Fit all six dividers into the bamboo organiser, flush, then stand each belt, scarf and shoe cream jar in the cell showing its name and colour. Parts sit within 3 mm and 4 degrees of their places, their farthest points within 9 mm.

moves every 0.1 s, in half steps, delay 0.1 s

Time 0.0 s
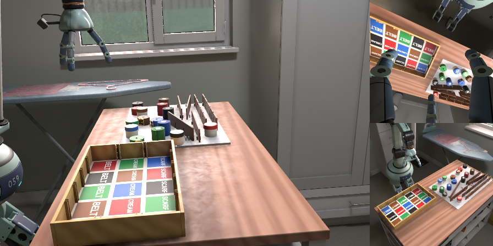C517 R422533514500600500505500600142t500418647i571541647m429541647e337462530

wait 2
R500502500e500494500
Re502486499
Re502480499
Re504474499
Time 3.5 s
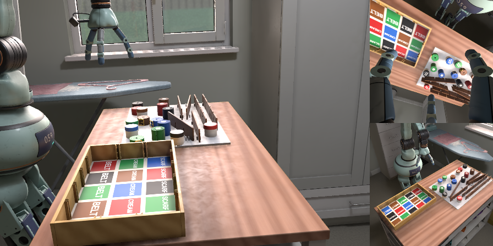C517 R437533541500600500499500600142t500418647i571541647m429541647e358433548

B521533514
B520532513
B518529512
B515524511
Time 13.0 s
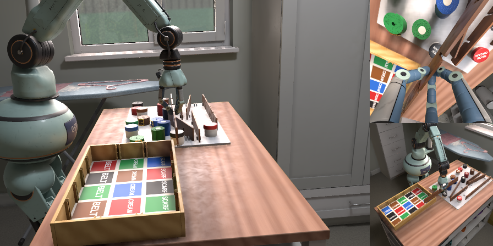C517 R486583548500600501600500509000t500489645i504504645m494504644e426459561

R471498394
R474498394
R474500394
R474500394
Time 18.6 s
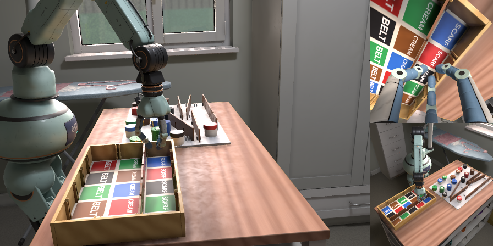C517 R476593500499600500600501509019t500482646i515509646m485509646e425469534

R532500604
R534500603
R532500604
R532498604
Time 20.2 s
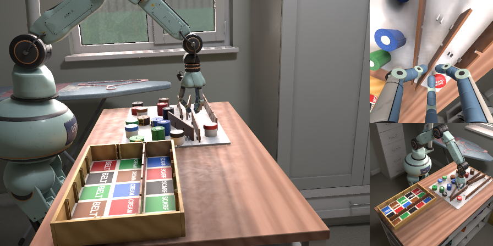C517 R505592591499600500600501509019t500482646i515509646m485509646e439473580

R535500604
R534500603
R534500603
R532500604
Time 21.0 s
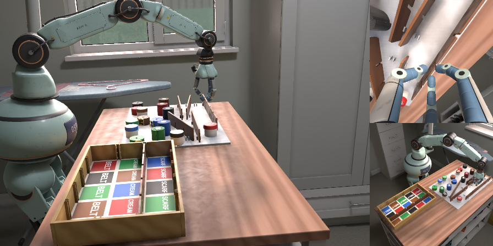C517 R519593635499600500600501509019t500482646i515509646m485509646e445495603

R515516546
R508518524
R505514509
R502508503
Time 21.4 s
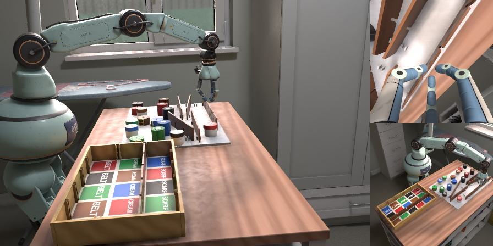C517 R522596644499600500600501509019t500482646i515509646m485509646e447509609

R501504502
hold
hold
hold
R498508501
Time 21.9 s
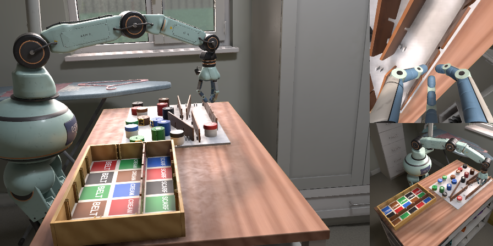C517 R523597644499600501600501509019t500482646i515509646m485509646e447510609

R498518504500502500500
R500530503
R501536502
R500532500
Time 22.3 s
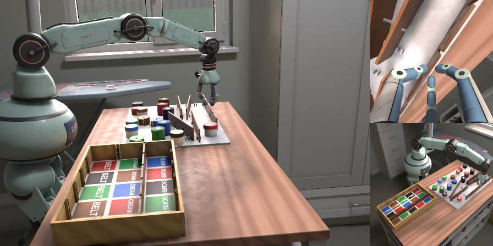C517 R522602645499600500600501509019t500482646i515509646m485509646e447512610

R500522500
R500510500
hold
hold
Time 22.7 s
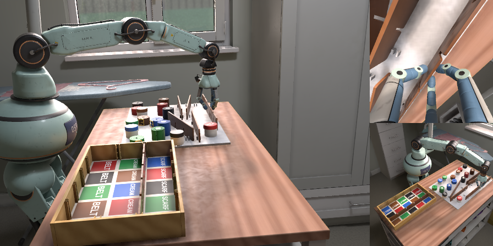C517 R522606645499600501600501509019t500482646i515509646m485509646e448516610

hold
Rt500504500i496498500m503498500
hold
Rt500504500i496497500m503498500
Rt500504500i496497500m504498500
Rt500504500i496497500m503498500
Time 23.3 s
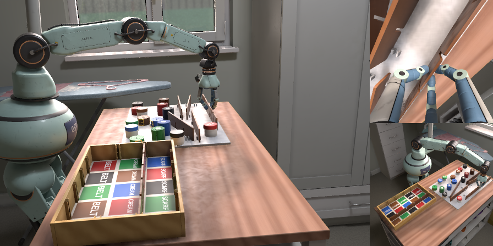C517 R522606645499600501600501509012t500486646i512507647m488507646e448516610

Rt500499500i496497500m504498500
Ri499500500m504497500
R500502500i500500499m504497500
Rm504497500
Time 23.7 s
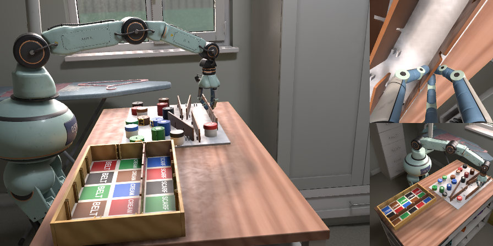C517 R522606645499600501600501508008t500486647i510506647m491506647e448516610

Ri498499499m501499499
Rt500510496i487492493m512493492
Rt500519489i476486483m522487482
Rt500525485i471483476m528483475
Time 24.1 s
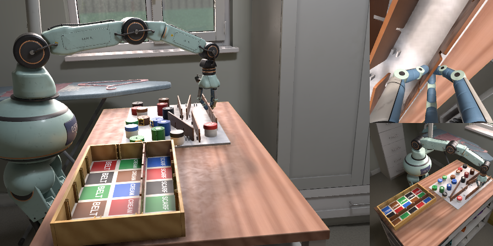C517 R522606645499600501600501509004t500486646i508505646m494504646e448516610

hold
hold
hold
R500482500i474484477
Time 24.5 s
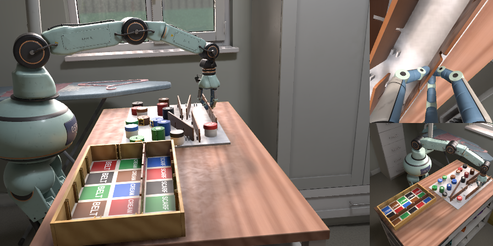C517 R522606645499600501600501509000t500488645i505504645m495504645e448516610

R500460500
R500430500
R501412494
R499418463
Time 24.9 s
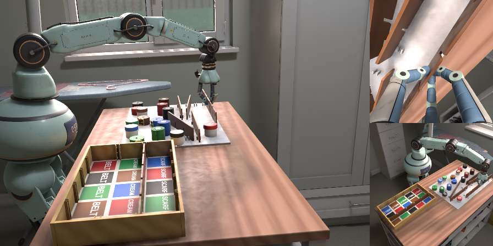C517 R522598645499600501600501509000t500488645i505504645m495504645e447510609

R498440428
R498466403
R498486393
R497496391
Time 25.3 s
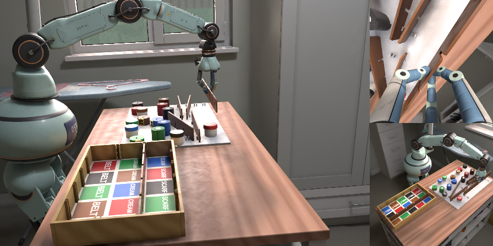C517 R522584631500600501600500509000t500488645i505504645m495504645e445494602

R495498392
R491498391
R487498391
R483498392
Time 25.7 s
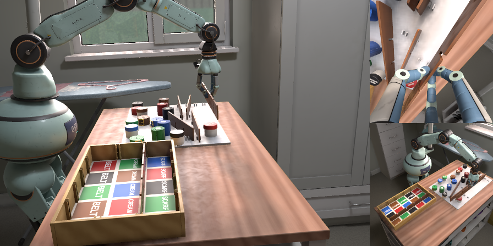C517 R521584607500600501600500508000t500488645i505504645m495504645e444484589

R481498393
R477498392
R474500394
R469500395
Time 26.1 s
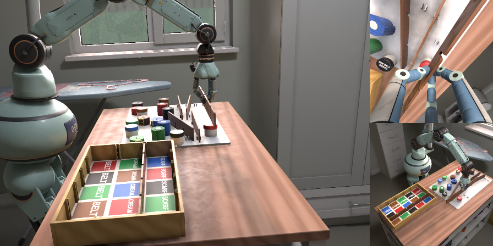C517 R516584584500600501600500508000t500488645i505504645m495503645e442477578

R468498396
R463498397
R461498397
R456498400
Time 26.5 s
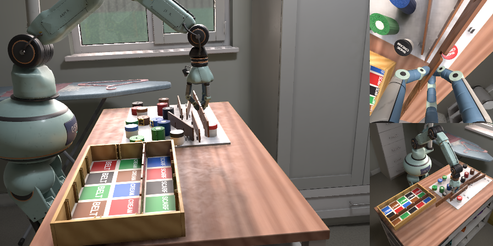C517 R509583561500600501600500508000t500488645i505504645m495504645e438471567

R453498403
R451498404
R448498403
R444500407
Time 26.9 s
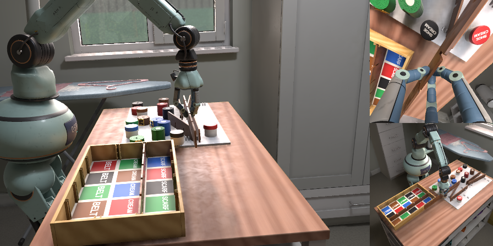C517 R499583539500600501600500508000t500488645i505504645m495503645e433467556

R442498408
R439498411
R437498412
R434500414
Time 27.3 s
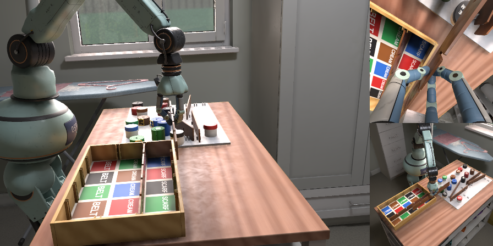C517 R486583519500600501600500508000t500488645i505504645m495503645e426463547

R430500415
R429498418
R429498418
R428498419
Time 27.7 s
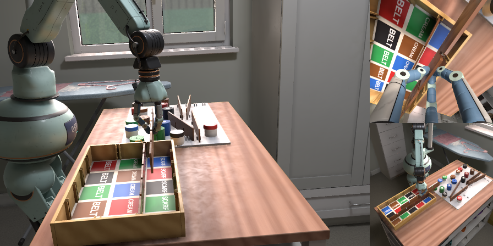C517 R471583500500600501600500508000t500488645i505504645m495503645e419461538

R428500419
R430502423
R434504427
R448508442
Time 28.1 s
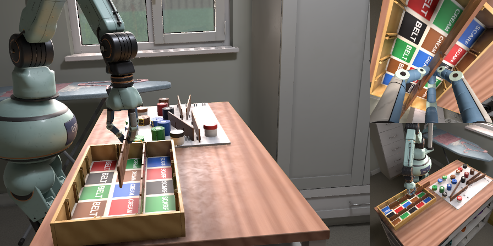C517 R455583483500600501600500508000t500488645i505504645m495503645e412460529

R460514458
R475518474
R487518487
R495512494
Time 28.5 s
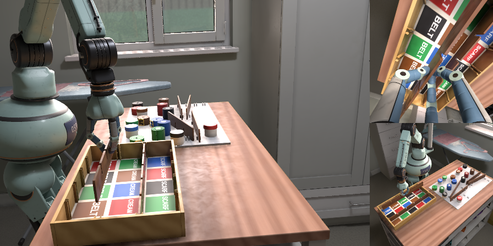C517 R446586473500600501600500508000t500488645i505504645m495503645e409462523

R499506498
hold
hold
hold
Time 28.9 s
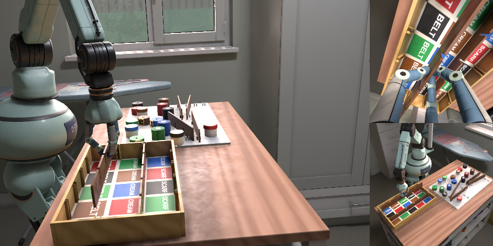C517 R445588472500600501600500508000t500488645i505504645m495503645e409463522

R502508499
R503518498
R504534499
R503546500
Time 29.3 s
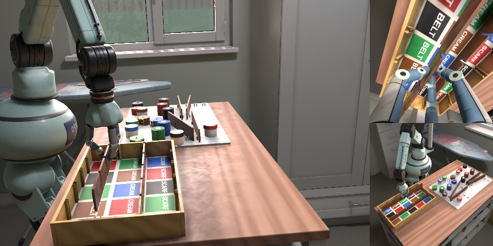C517 R446590472500600501600500508000t500488645i505504645m495503645e410465521

R500546500
R500538500
R498530501
R498526501
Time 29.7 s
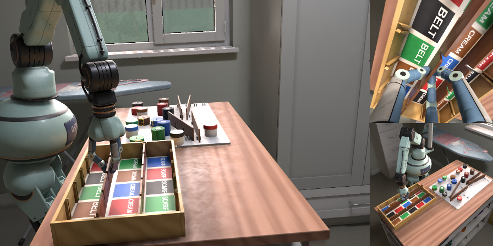C517 R446600472500600501600500508000t500488645i505504645m495504645e413470518

R498524501t500522486
R500528503
R501524502
R500520500
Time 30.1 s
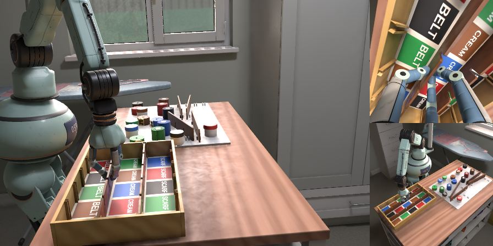C517 R446605472499600501600500508000t500488645i505504644m495504645e414473516

R500510500
hold
R500502500
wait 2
Rt500512494i486491490m515491490
Rt500501500i499500500m501500500
Rt500498500i502501500m498501500
Rt500496500i503502500m497502500
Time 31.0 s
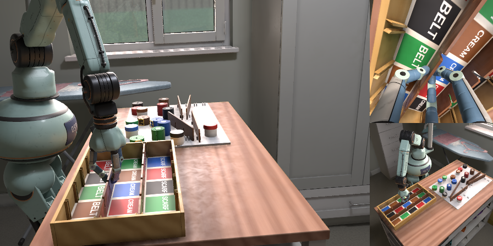C517 R446606472500600500600500508003t500487646i506505645m494505646e415475515

Rt500494500i506503500m493503500
Rt500493500i507503501m493503500
Rt500497501m493503501
Rt500501501i504502501
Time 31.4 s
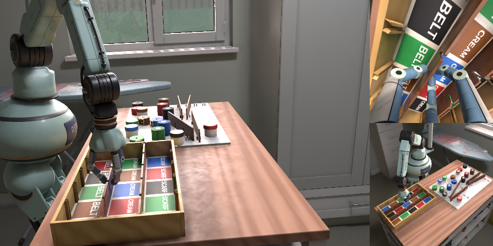C517 R446607472500600501600500508016t500480646i512508646m488507646e415475515

Ri503501501
hold
hold
R500484500
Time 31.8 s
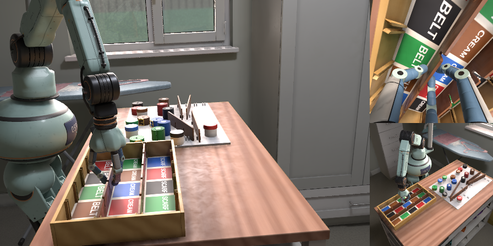C517 R446607472500600501600500508019t500482647i515509647m485509647e415475515

R502464503
R506444518500498500500
R512434536
R523450566501496502500
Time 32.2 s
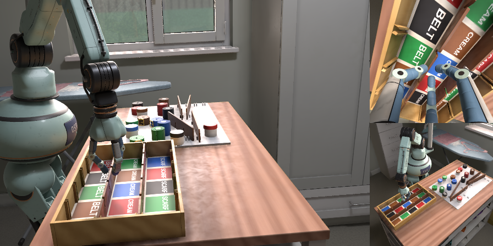C517 R447598475500600500600500509019t500482647i515509647m485509647e413470518

R533476588501494502500
R537492600500492500500
R537496603500492500500
R535498602500492500500
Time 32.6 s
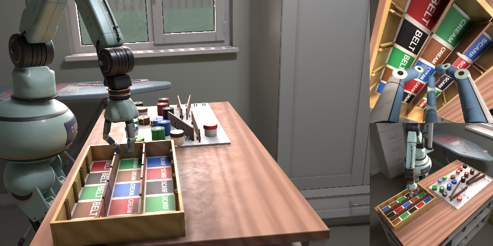C517 R454593494499600500599501514019t500483647i515509647m485509647e415462530

R537500603502492499500
R538500602503490500500
R537498600503490500500
R537498600502492499500
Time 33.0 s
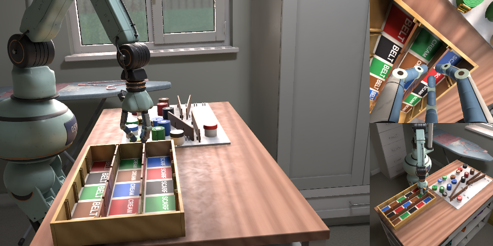C517 R462592516499600500598501521019t500483647i515509647m485509647e419459542

R535500602502492499500
R535500602500492500500
R537498600500492500500
R538498602502492499500
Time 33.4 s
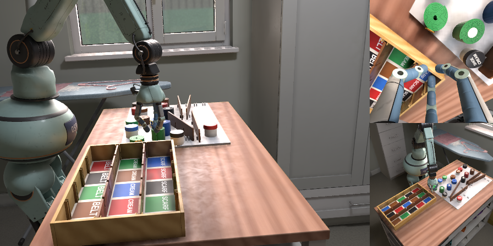C517 R470592538499600500596501526019t500483647i515509647m485509647e423458554

R537498600502492499500
R537500600502492499500
R538500602502492499500
R537500600503492500500
